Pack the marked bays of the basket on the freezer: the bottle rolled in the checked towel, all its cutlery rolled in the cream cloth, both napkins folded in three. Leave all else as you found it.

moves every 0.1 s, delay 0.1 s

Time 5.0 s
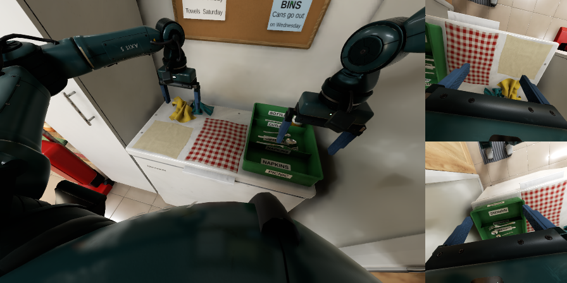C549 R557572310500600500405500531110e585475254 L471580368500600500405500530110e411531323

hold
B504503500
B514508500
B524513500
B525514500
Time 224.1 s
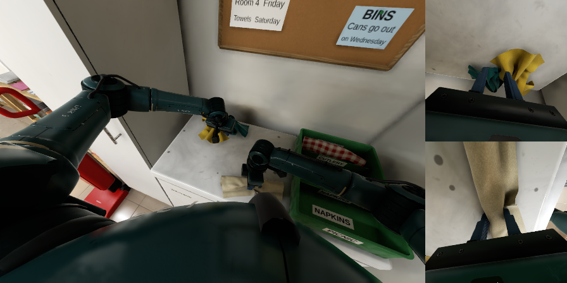C549 R536645317500600500490500401030e595576273 L512623375518591539409500542035e435549330

R500500500500500500496
hold
R500501500500500500496
hold
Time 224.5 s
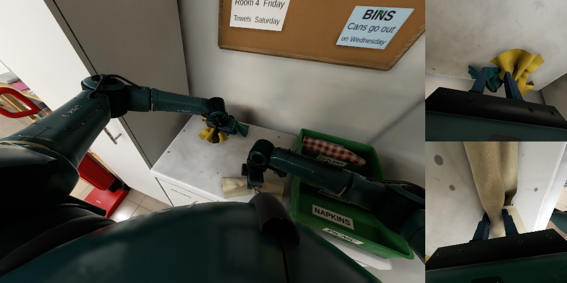C549 R536644317500600500490500401024e595576273 L512623375518591539409500542035e435549330

R500500500500500500496
R500500500
R500500500500500500496
hold
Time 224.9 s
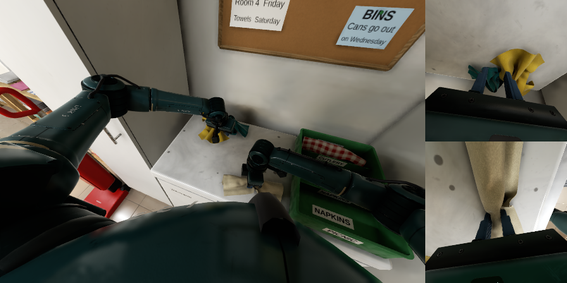C549 R536645317500600499490500401016e595576273 L512623375518591539409500542035e435549330

R500500500500500500496
hold
R500500500500500500497
hold
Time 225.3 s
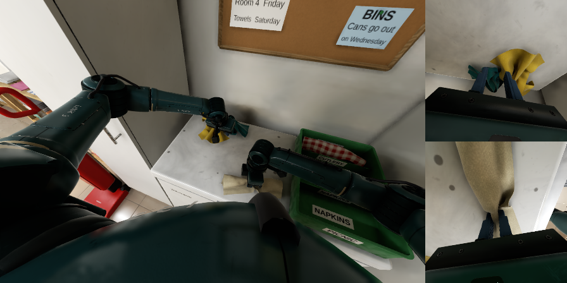C549 R536644317500600499490499401011e595576273 L512623375518591539409500542035e435549330

R500500500500500500497
hold
hold
hold
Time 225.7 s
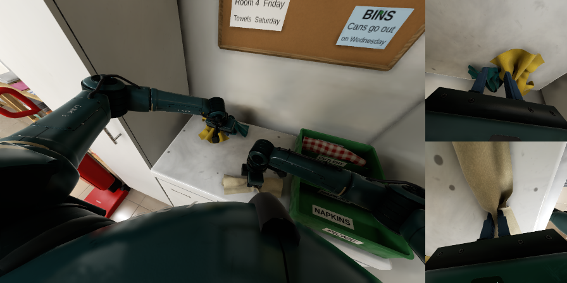C549 R536644317500600499490499401008e595576273 L512623375518591539409500542035e435549330

R500501500500500500497
R500499500
R500495501500501500500
R501492501
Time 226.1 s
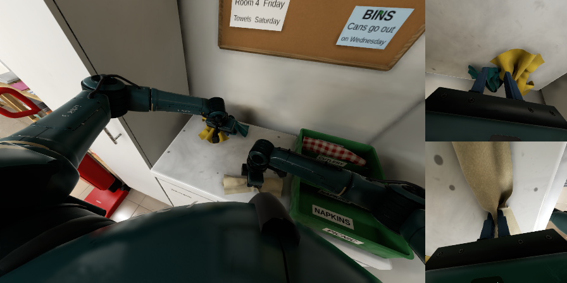C549 R536644317500600499489499401008e595576273 L512623374518591539409500542035e435549330

R501490501
R500489501500501500500
R500489501
R500489501500501500500
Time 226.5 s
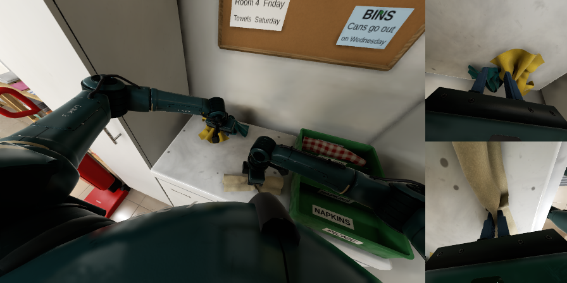C549 R536640318500600499488499401007e596575273 L512623374518591539409500542035e435549330

R501490501
R501490501500501500500
R501490501
R500492500500501499500
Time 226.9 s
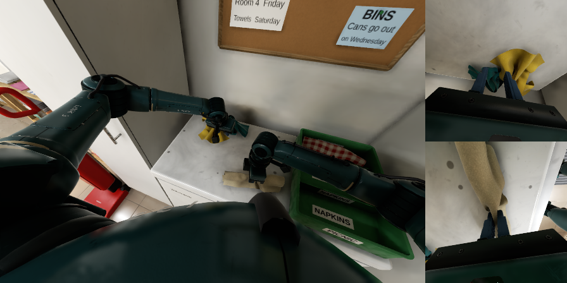C549 R536636318500600499487499401007e597573273 L512623374518591539409500542035e435549330

R500495500
hold
hold
hold
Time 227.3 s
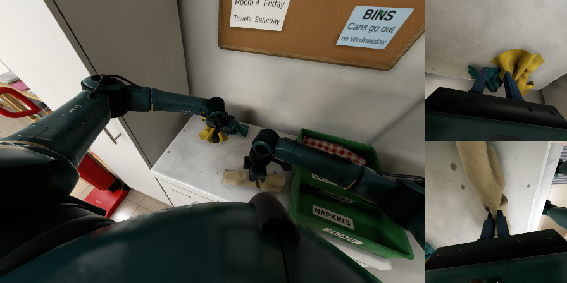C549 R536634318501600499486499401007e597573274 L512623374518591539409500542035e435549330

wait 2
R500500500
R500499500
R501488501501501500500
R501474502501502500500
R502468503501502500500e506484505
R503469503501502500500
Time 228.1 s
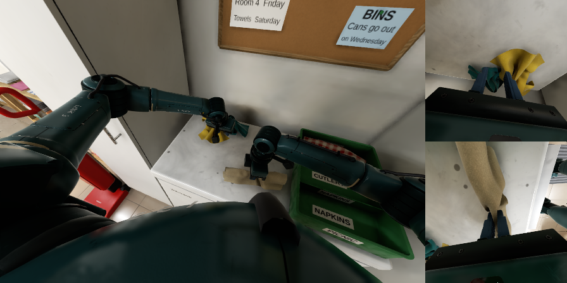C549 R536628319500600500484500401007e598569275 L512623374518591539409500542035e435549330

R504472504501503500500
R505475505501503500500
R506479506501502499500
R507483507501502499500
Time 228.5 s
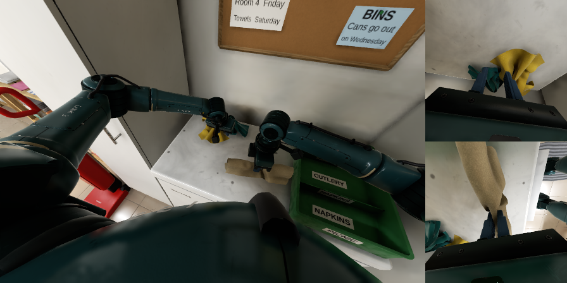C549 R538617321500600502481502402007e600564276 L512623374518591539409500542035e435549330

R509488507501503499500
R514492507502503500500
R522494507502503500500
R530494507502503499500
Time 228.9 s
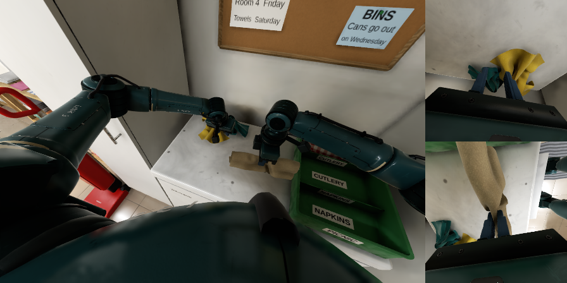C549 R543612324501600504477504403007e603562275 L512623374518591539409500542035e435549330

R538495506502504499500
R543495505502504499500
R547496505502504499500
R548496505502503499500
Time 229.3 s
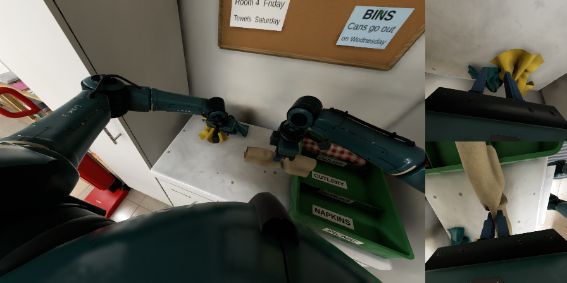C549 R562610327502600507471508404007e612559267 L512623375518591539409500542035e435549330

R547498505502503499500
R544498504502503499500
R543499503502503499500
R544500502502503499500e514492482
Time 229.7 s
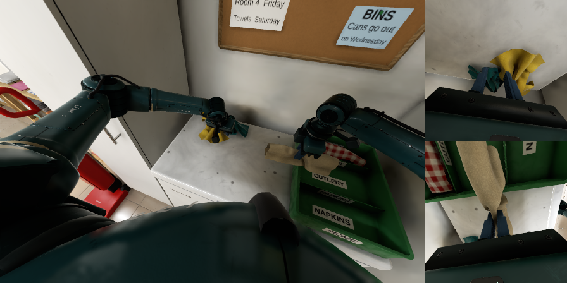C549 R578609329503599510468510406007e619557259 L512623374518591539409500542035e435549330

R545501501502502499500
R547501501502502499500
R545502501502502499500
R543502501502502499500
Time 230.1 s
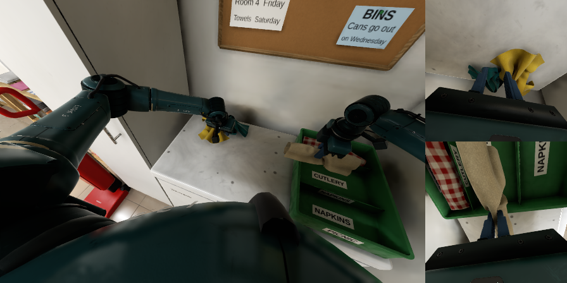C549 R597610329505599512465513407007e623555252 L512623374518591539409500542035e435549330

R539502501502502499500
R534503501502502499500
R526504501501502498500
R520505502501502499500
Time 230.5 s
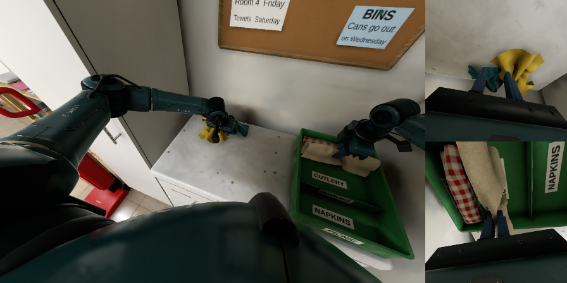C549 R613611330506599515462516409007e625555248 L512623375518591539409500542035e435549330

R515508503
R512511502
R508513502
R506514502500501499500
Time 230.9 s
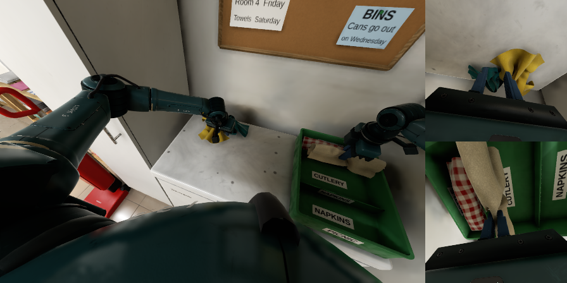C549 R619615331506599516461517409007e625556248 L512623374518591539409500542035e435549330

R503510501
hold
hold
R500499500
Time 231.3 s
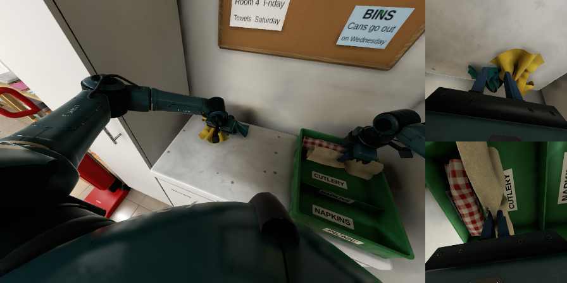C549 R620619331507599515461517410007e624557248 L512623374518591539409500542035e435549330

hold
hold
hold
hold
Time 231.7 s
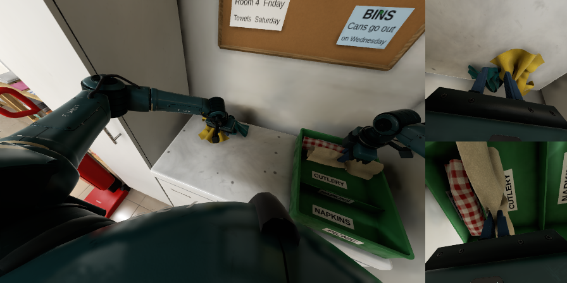C549 R620618331507599516461517410007e624557248 L512623374518591539409500542035e435549330

hold
hold
hold
hold
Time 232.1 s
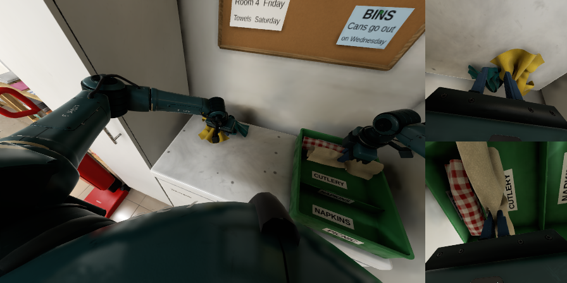C549 R620618331507599516461517410007e624557248 L512623374518591539409500542035e435549330

hold
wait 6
R502508501
R505517501
R505522500
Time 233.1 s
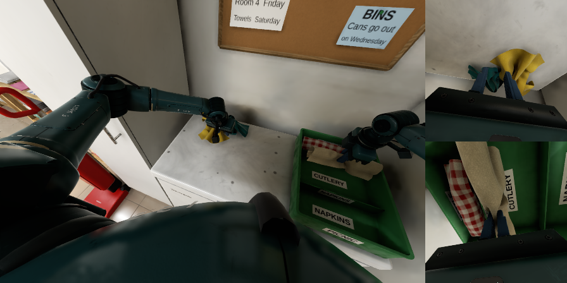C549 R621622332507599516461517410007e624558249 L512623375518591539409500542035e435549330

R504520499
R501518498
R500517497501500500500
R499516496502500499500e501502496
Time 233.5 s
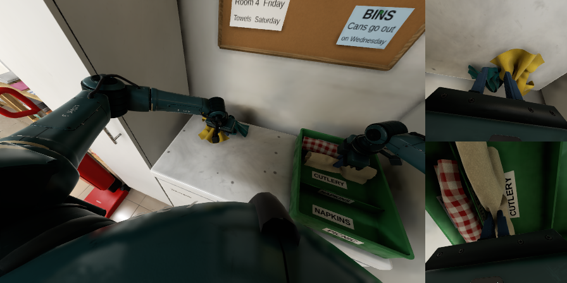C549 R622630331507598516461517410007e623561248 L512623374518591539409500542035e435549330

R499513495
R497510493502500499500
R496509492
R496508491502500499500
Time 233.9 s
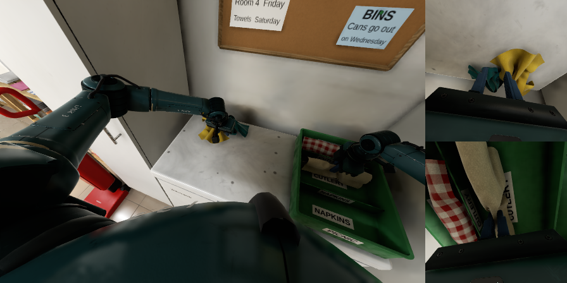C549 R621635328508598518461520410007e624562245 L512623374518591539409500542035e435549330

R496506491
R497506489502500499500
R496506490502500499500
R496507490502499499500
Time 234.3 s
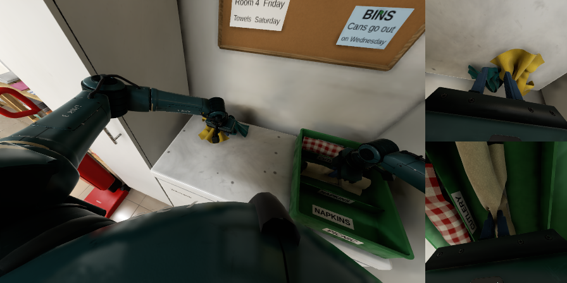C549 R619638324509597521461523411007e625563241 L512623374518591539409500542035e435549330

R495506490502499499500
R496505490502500499500
R496505490
R497505491501500499500
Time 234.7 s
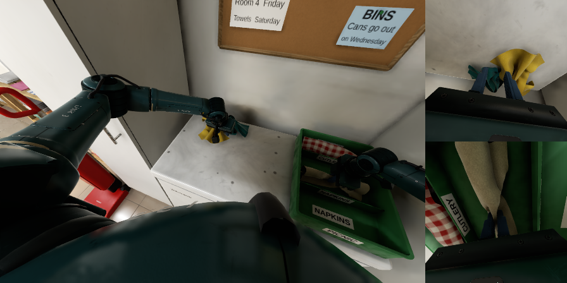C549 R617641320510597524461526411007e626563237 L512623375518591539409500542035e435549330

R497504492501500499500
hold
hold
hold
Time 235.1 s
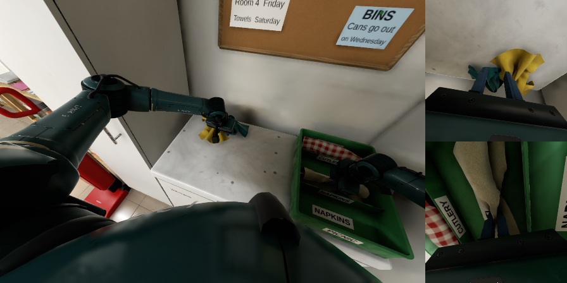C549 R616642318511596524462527412007e627563235 L512623375518591539409500542035e435549330

hold
hold
R499500499
R499502499
R500503498
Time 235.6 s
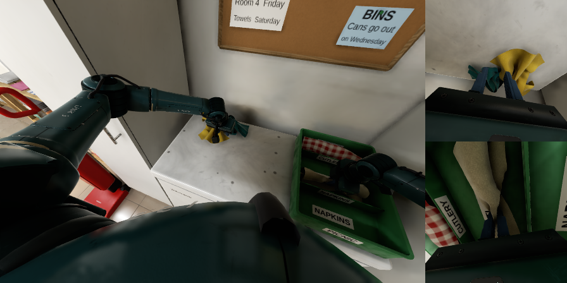C549 R616642318511596524462527412007e627563235 L512623374518591539409500542035e435549330

R500502498
R500502498
R499502498
R499503498
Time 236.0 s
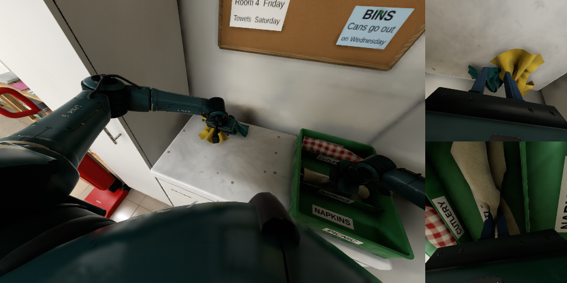C549 R616643317511596524462527412007e627564234 L512623375518591539409500542035e435549330

R499502498
R500502499
hold
hold
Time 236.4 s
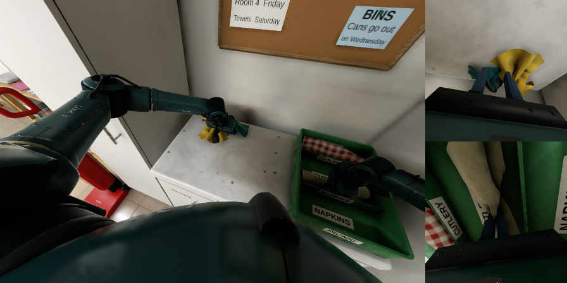C549 R616643317511596525462527412006e627564234 L512623375518591539409500542035e435549330

hold
hold
hold
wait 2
R500500499501500500509
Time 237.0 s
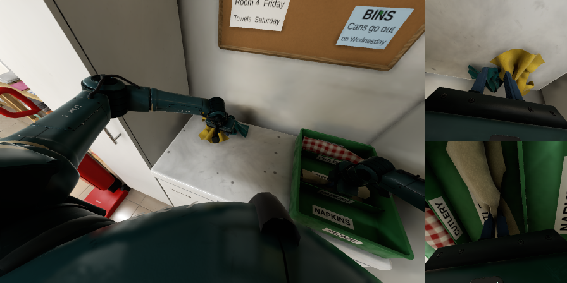C549 R616643317511596524462527412006e627564234 L512623375518591539409500542035e435549330

R500499499501500500519
hold
R500498501500500500515
R500498501
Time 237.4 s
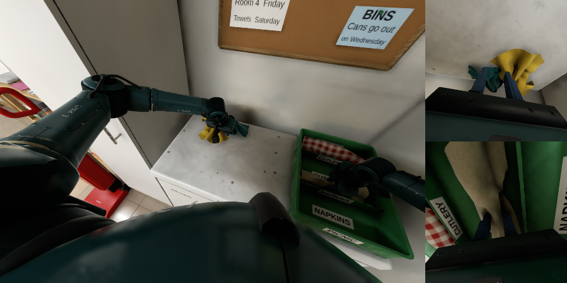C549 R616643316511596525462528412029e627563234 L512623375518591539409500542035e435549330

R500498500500500500510
R500496499
R500494499
R499488498499500500500
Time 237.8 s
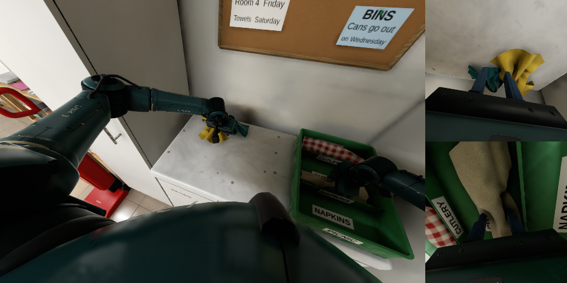C549 R616642316511596525462528412044e627563233 L512623375518591539409500542035e435549330

R498482497
R498477496498500501500
R498475496
R497471497498503501500
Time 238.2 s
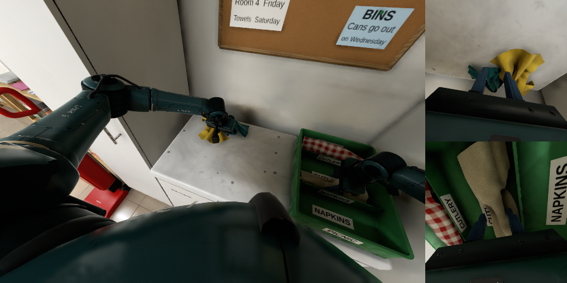C549 R615633315510597523461525411044e629559231 L512623375518591539409500542035e435549330

R494466499498507501500
R490464501498509501500
R486465502498509501500
R483473503499510502500
